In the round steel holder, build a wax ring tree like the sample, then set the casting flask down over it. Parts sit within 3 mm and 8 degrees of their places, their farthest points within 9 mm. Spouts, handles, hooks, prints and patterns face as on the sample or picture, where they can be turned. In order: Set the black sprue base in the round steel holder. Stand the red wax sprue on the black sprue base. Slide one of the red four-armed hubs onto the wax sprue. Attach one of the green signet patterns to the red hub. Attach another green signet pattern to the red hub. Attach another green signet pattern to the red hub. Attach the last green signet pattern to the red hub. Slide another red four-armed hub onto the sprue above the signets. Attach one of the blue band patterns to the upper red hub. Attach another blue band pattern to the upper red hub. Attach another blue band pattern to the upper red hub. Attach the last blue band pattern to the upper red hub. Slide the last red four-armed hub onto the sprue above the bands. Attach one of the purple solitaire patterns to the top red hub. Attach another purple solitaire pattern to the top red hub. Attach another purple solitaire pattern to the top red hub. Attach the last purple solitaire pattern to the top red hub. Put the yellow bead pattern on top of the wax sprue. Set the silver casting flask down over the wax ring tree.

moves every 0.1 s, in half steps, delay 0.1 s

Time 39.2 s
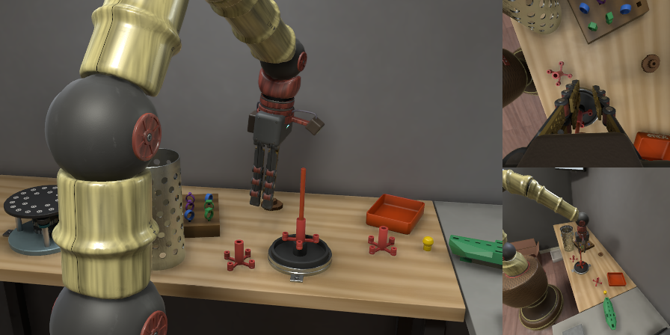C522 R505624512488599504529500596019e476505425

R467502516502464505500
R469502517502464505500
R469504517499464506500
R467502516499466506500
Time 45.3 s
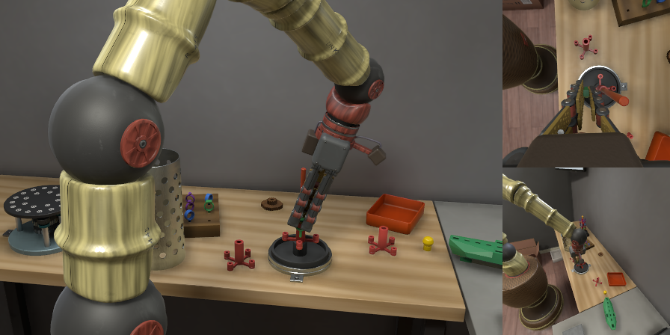C522 R523627490470595506516499599009e486506418

Re508494508
hold
hold
R500500500
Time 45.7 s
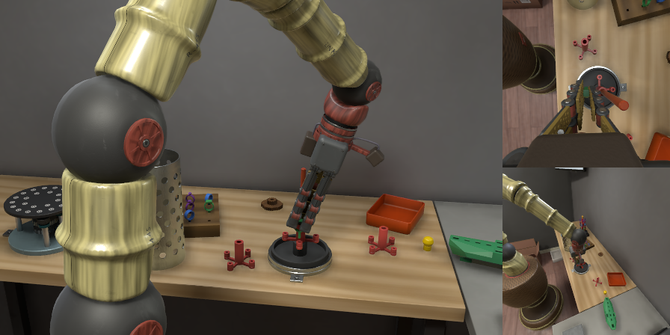C522 R523627490470595506516499599009e486505418

R499504502
R499506502
R498506499
R499506497
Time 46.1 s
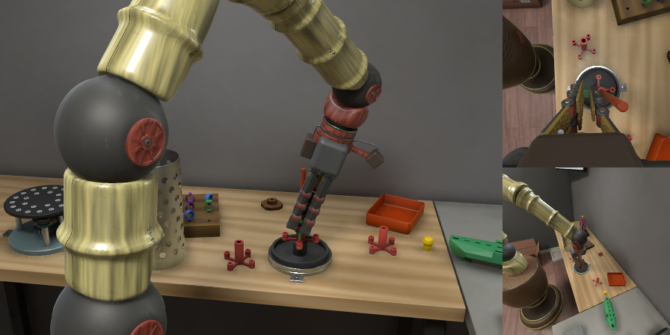C522 R523629491470595506516499599009e487506419

R499508497
R499510497
R499514497
R499514497
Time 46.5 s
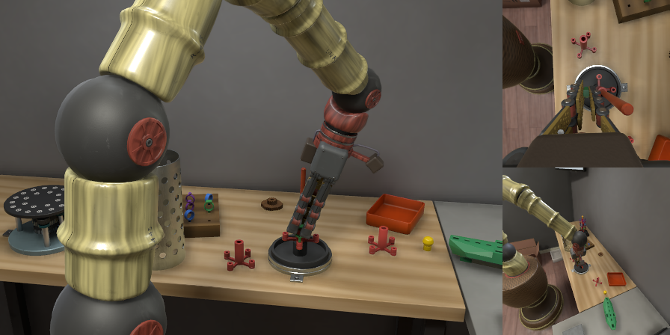C522 R523631491470595506516499599009e488507420

R498512499
R498510499
hold
R498510499
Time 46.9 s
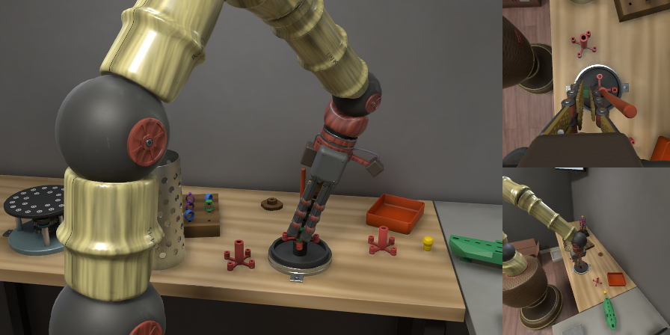C522 R523632491470595506516499599009e488507421

hold
R498510499500500500505
R497504497
R497500497
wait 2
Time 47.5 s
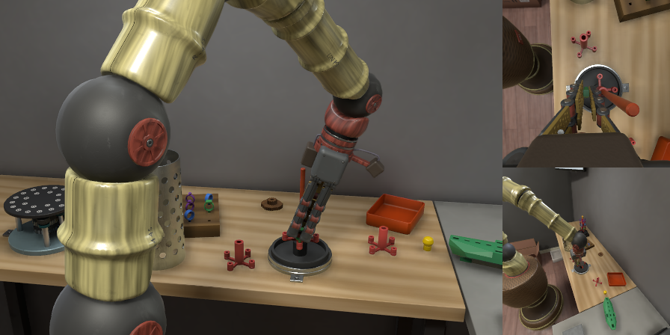C522 R523633491469595506516499599014e488507421

hold
hold
hold
R499496497
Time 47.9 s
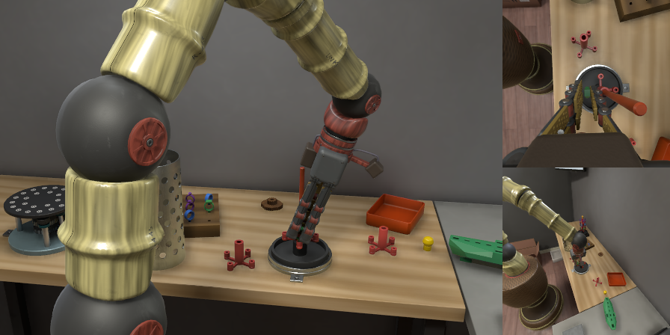C522 R523632491469595506516499599014e488507420

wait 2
R504480495
R505466494
R497458488498506499500
R479460484499510497500
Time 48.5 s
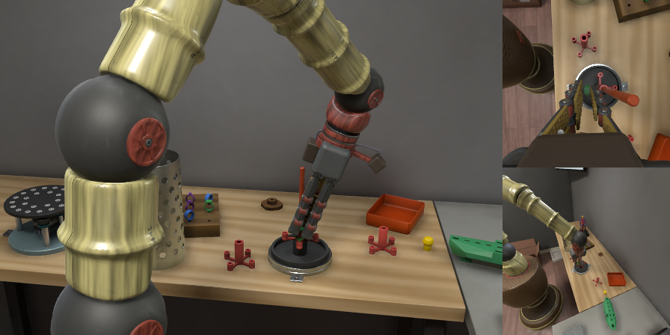C522 R524628490470595506516499599014e486505418

R452460494499518497500
R430462506499526497505
R417464524499532497500
R413466538499534497500
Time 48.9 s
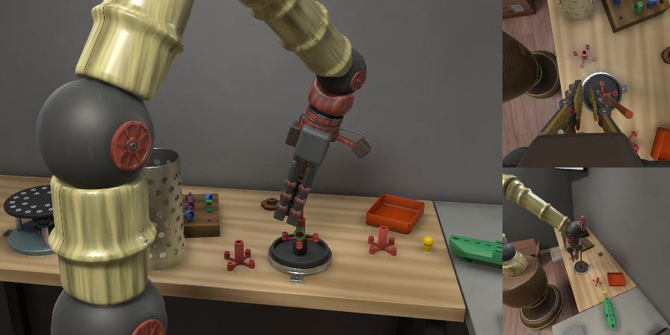C522 R513620490473596510532499595014e476500410

R414474550497536497500
R417482559497536497500
R418490566499536497500
R423496571499536497500
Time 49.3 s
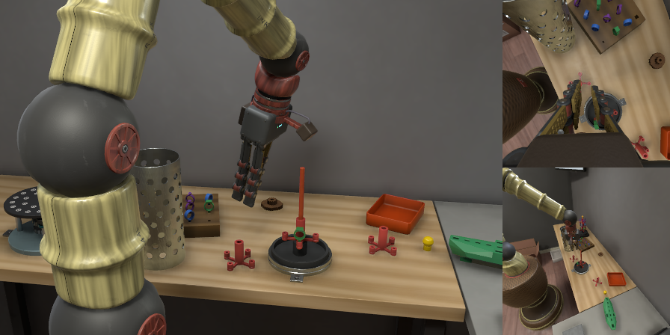C522 R494616502480597514556499583019e469499409

R426502572498536499500
R426506572498536499500
R426512572498536499500
R427516570496536498500
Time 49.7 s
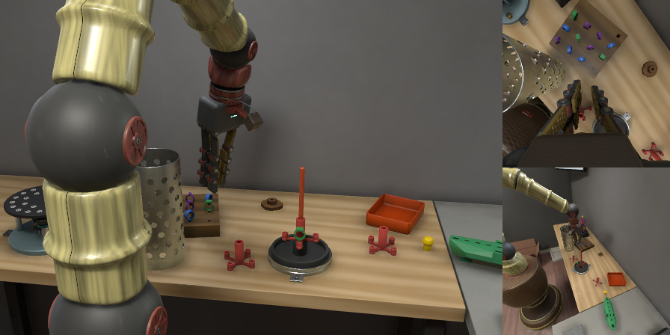C522 R478617518487598516577499564019e465501418

R428520569496538498500
R424524567498536499500
R422526562498536499500
R422528557498536499500
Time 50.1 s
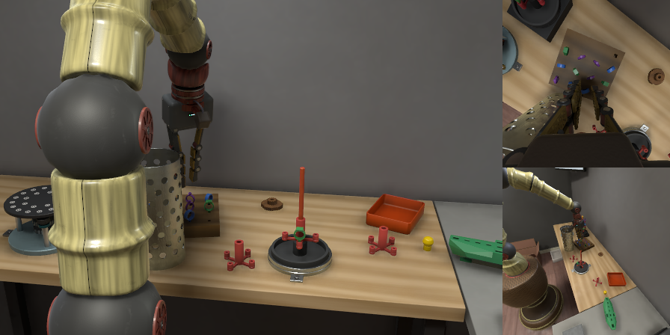C522 R462622534493599515591500541019e460506431

R426530548497534501500
R435530537497528501500
R455530524499520502500
R475528511499512502500
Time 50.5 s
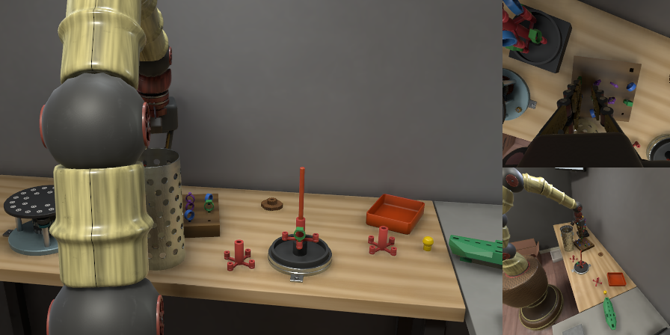C522 R446629544498599514598499519019e454511442

R493518501
hold
R503498499502500501500
hold
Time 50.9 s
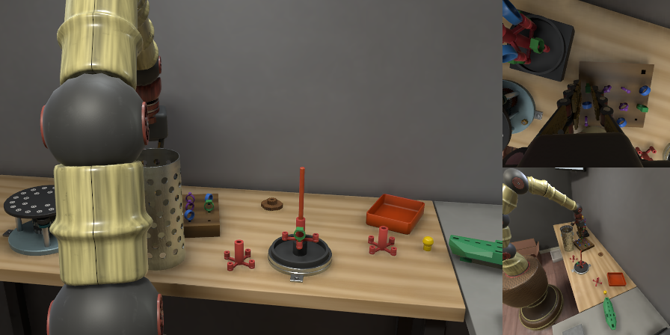C522 R444633545498599513599500515019e454512443

hold
R504508500500502500500
R507520499
R505526498
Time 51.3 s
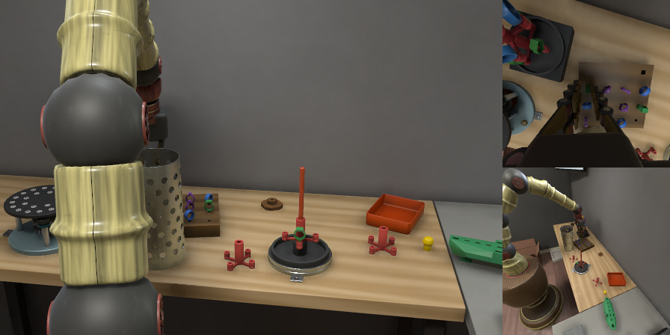C522 R445635545498599514599500514019e454513445

R503522499
R501512498
hold
hold
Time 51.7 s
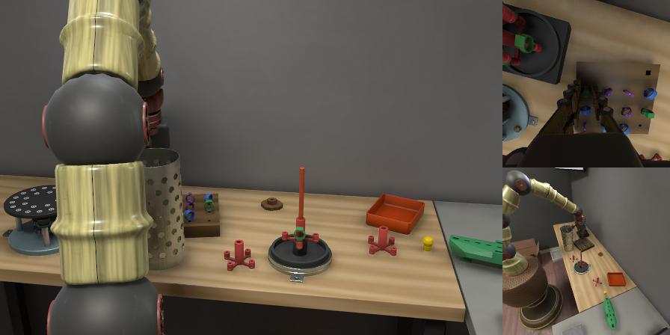C522 R445639545498599514599500514019e454514446

R501496498500500500487
R503496499
hold
hold
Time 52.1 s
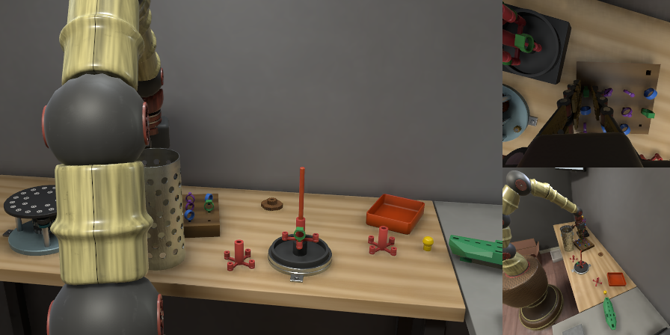C522 R445639545498599514599500514017e454514446

hold
hold
hold
hold
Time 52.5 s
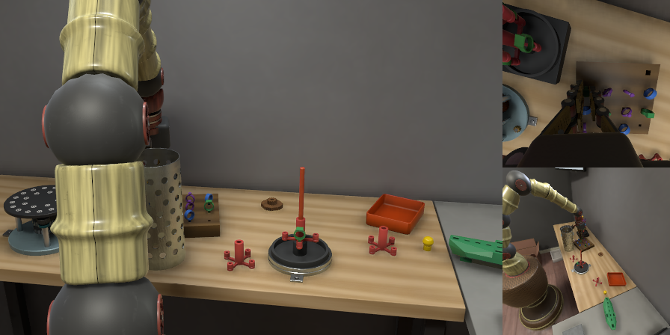C522 R445639545498599514599500514009e454514446

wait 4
R503496499
hold
R503498499
hold
hold
R503484497
R503470497
R506454496500502500500
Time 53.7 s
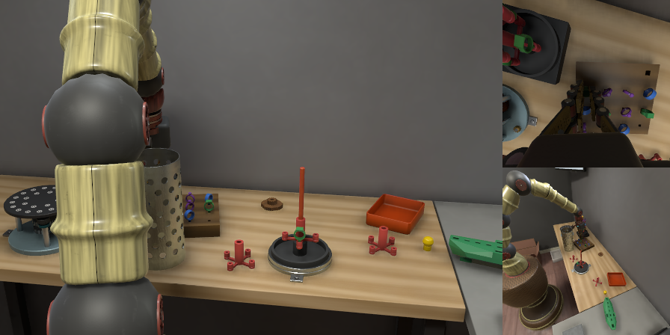C522 R445637545498599514599500514009e454513445

R511448490500504500500
R532444477500506500500
R554448463500508500500
R574454452500510500500
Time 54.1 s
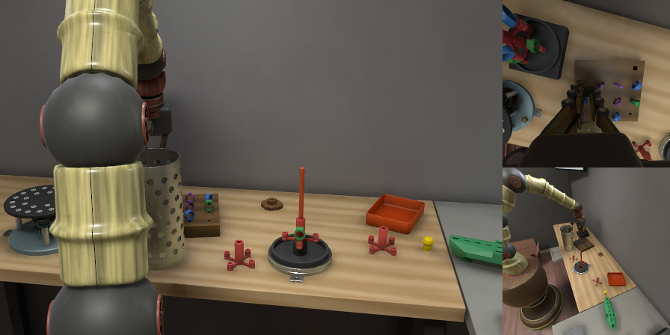C522 R450627542499599514599500511009e457508437

R585464446500510500500
R590474446500510500500
R592482447498510499500
R592490445498512499500
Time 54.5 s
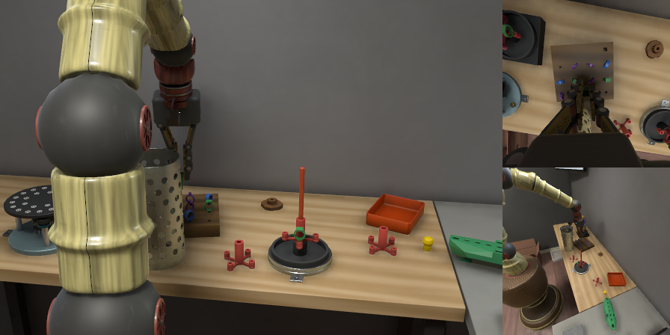C522 R468620530499599515600500503009e462503425

R593496443498512499500
R591502442498510499500
R590504440499510497500
R589506439499512497500
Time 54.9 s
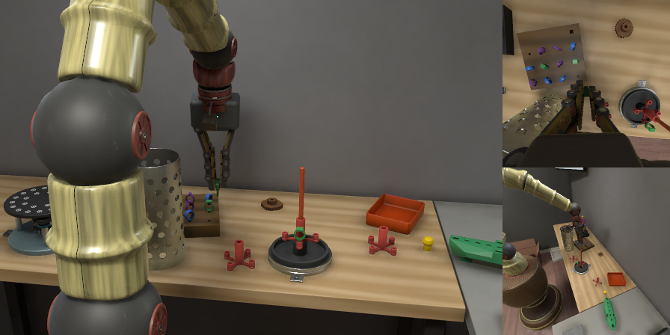C522 R488620518500599514600501495009e467501417

R587506438501512498500
R584508439501510498500
R579508441498510499500
R562510455498508499500
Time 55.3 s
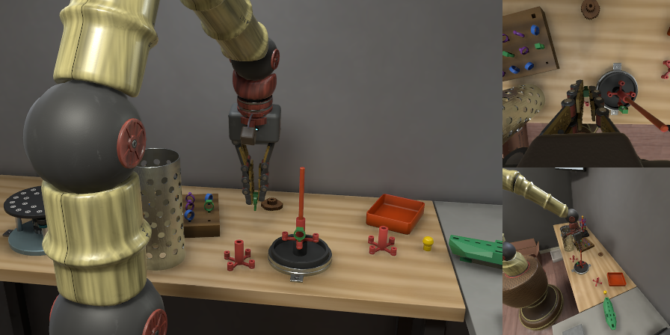C522 R507622505501599515599501487009e470500411

R546514470499504497500
R531520485499502497500
R518524495
R507514499
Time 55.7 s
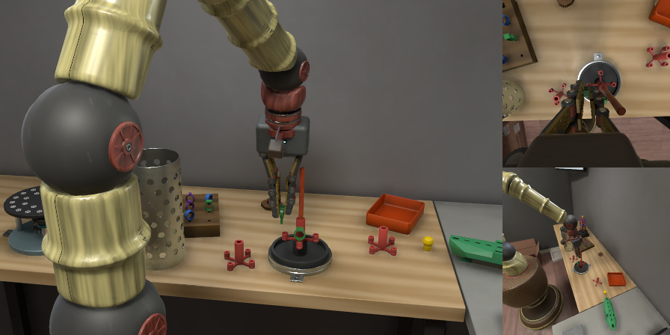C522 R516626499502599514599501484009e473501412

R503502499
hold
hold
hold
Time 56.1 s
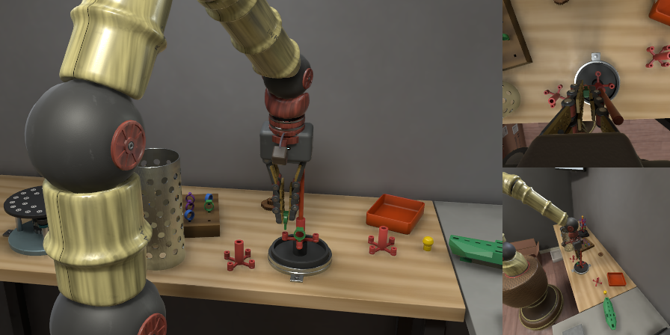C522 R517627500502599514599500484009e473501413

hold
R496496498
hold
R496496498
hold
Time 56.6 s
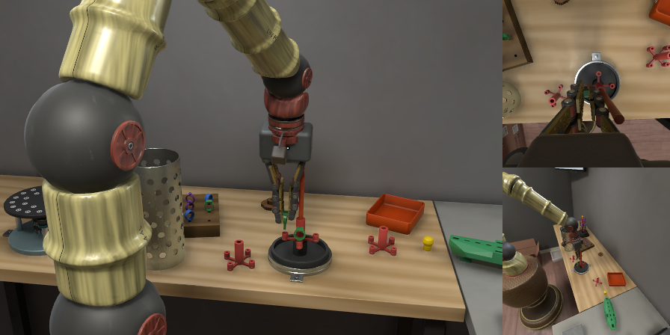C522 R516627500502599514599500484009e473501413

hold
hold
R498500499500500496500
R498502499499500493500
R498504499
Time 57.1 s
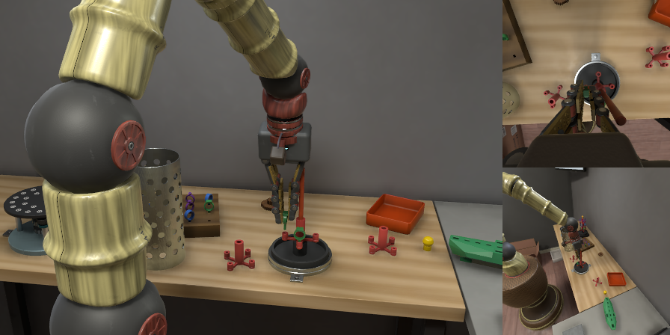C522 R516628500505599514599497484009e473501413

R499506497
R500506496
R499508497
R499510497
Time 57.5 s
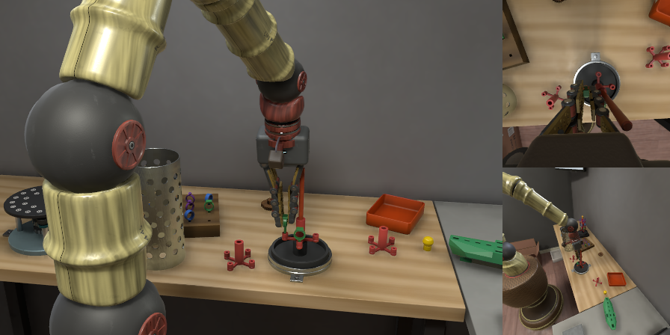C522 R516630500505599513599497484009e473502414

R499512497
R499514497
R499516497
R499512497
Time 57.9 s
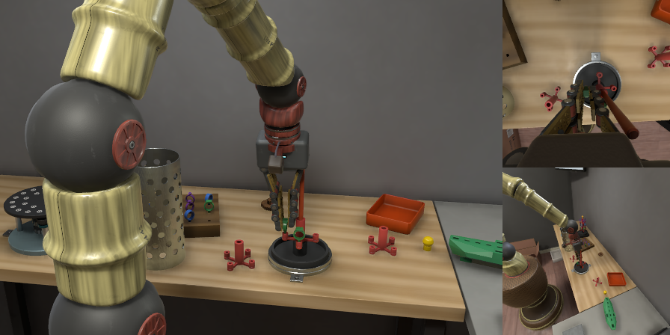C522 R516632500506599514599497484009e474502415

hold
hold
R499504497500500500505
R497500497
R497498497
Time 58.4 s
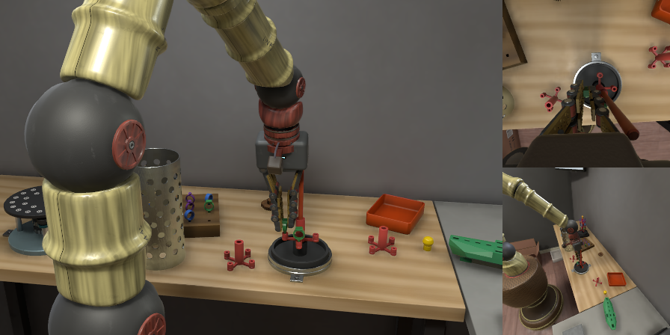C522 R516632500506599514599496484009e473502415

hold
hold
hold
hold
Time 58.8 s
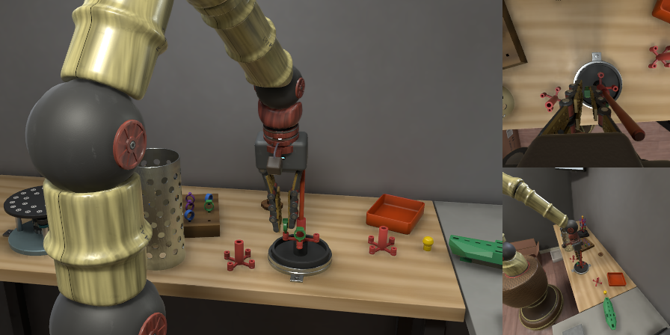C522 R516632500506599514599497484014e473502415

hold
R498480495
R496464494500502500500
R483460499500510500500
R470466509502518501500
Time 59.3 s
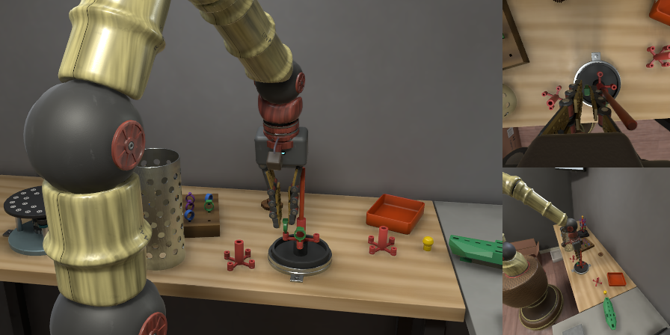C522 R515628500506599514598497482014e471501412

R462472522504526500500
R459478528504534500500
R459484532504536500500
R460488535504534500505
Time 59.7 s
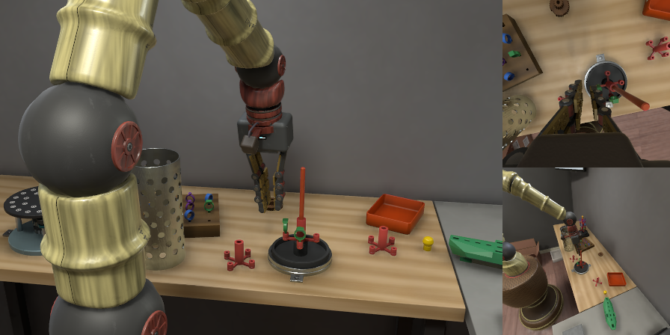C522 R507623505509599514592497461014e468500411

R462492536504534500500
R463492534505536498500
R461494533505536498500
R460496535505536498500
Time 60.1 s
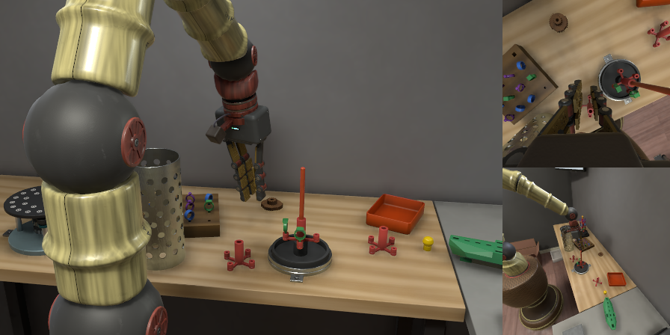C522 R499621513515598514579497438019e466501416

R462498536504536500500
R464500537504536500500
R465502535505534498500
R463502534505534498500
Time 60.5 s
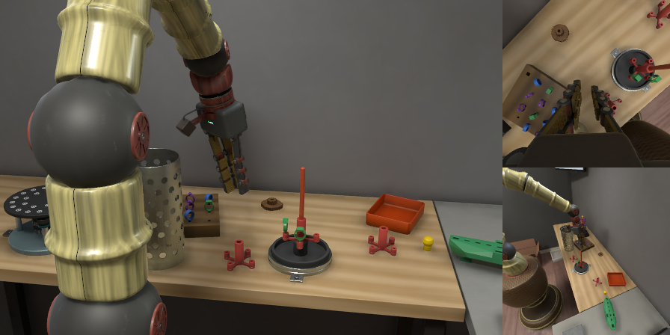C522 R491622521520597512559498419019e463503423

R463504534505536498500
R465506535503536497500
R467510536503534497500
R465512535503534497500
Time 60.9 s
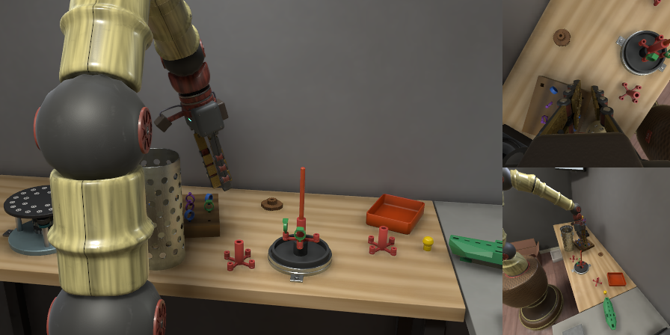C522 R483623530526596509536499407019e460507432

R468520532502536495500
R473526527502534496500
R484532517503526497500
R493532506503518499500
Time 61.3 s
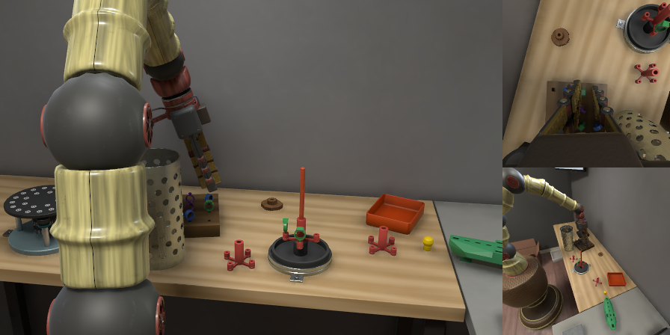C522 R477629537530595502511499401019e457513443

R498520499
R501504498502502501500
Re501498513
hold
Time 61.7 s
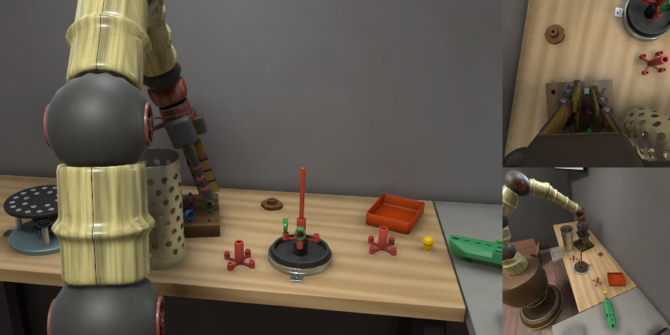C522 R476633537531595502505500400019e457514444

hold
R503512499
R503522499
R501528498
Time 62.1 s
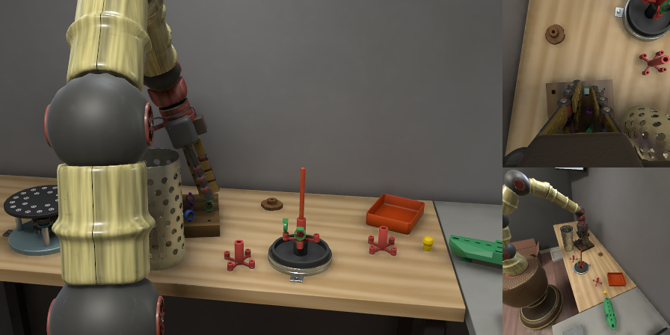C522 R476635537531595502505500400019e457515446

R501522498
R501512498
hold
hold
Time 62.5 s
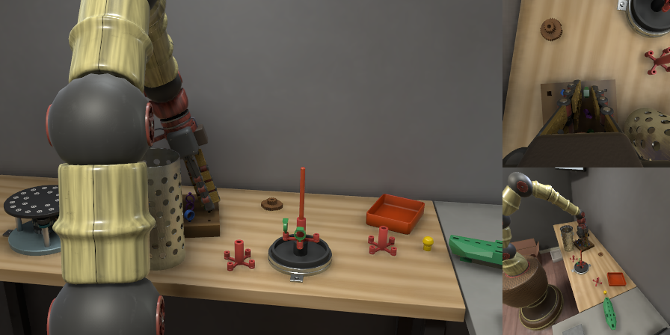C522 R476639537531595502505500400019e457516447

R501496498500500500487
hold
R501498498
hold
hold
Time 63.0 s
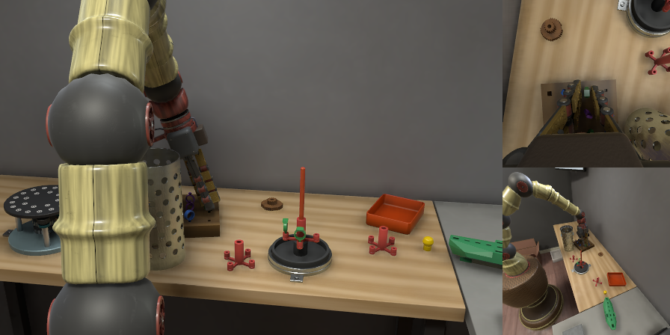C522 R476639537531595502505500400016e457516447

hold
hold
hold
hold
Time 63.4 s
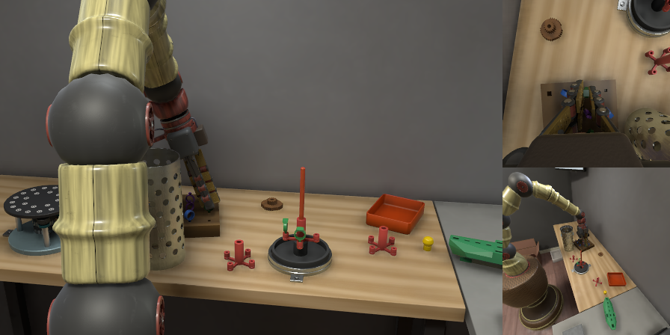C522 R476639537531595502505500400009e457516447

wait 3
R503496497
hold
hold
R501484498
R502472496
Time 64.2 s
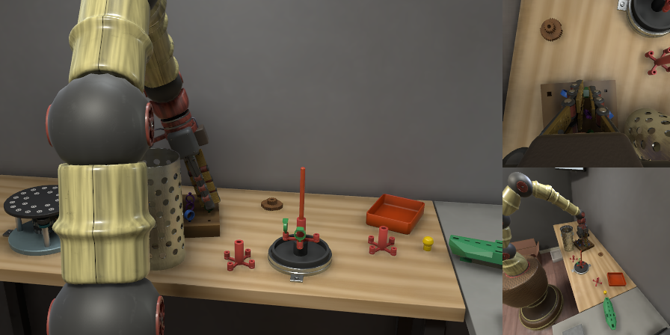C522 R477638537531595502505500400009e457515447

R504462495
R513460490
R531464483
R552470471
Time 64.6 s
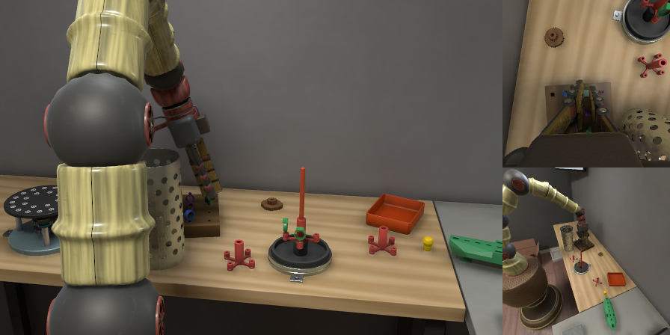C522 R480631535531595502505500400009e459512442

R573474460500504500500
R582476453500510500500
R586478449498514499500
R585482448499514497500
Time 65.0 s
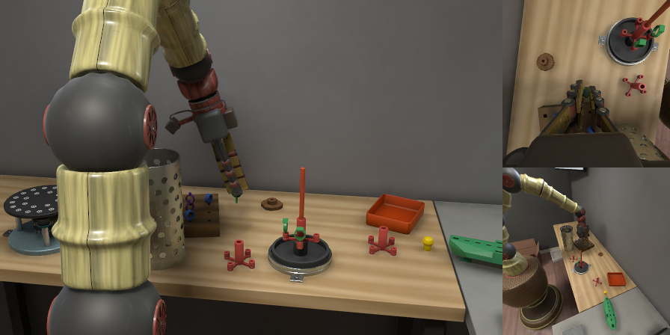C522 R497626526530595500499500400009e465508435

R585486448499514497500
R585486448499514497500
R581488451498514499500
R573490454500512500500
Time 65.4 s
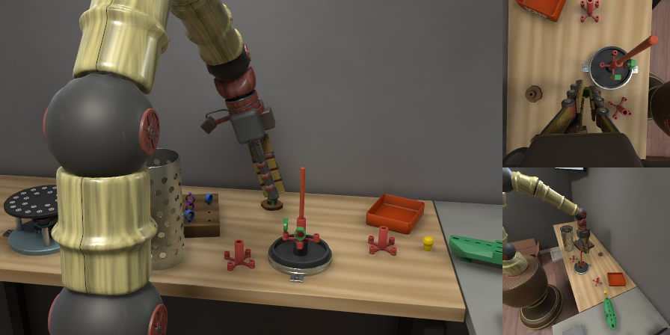C522 R515624515530595497488500401009e470506429

R556500462501508498500
R537508471
R519516478
R507518484
